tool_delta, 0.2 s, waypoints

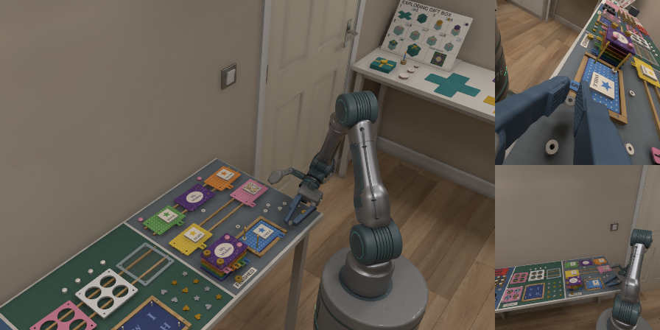R 196 1299 1377, -51 45 -74, -85 -13 51, 13. Base. Camera 2148, 2 61 79, 100 -4 0

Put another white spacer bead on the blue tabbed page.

R536516518498501500497 B500500500
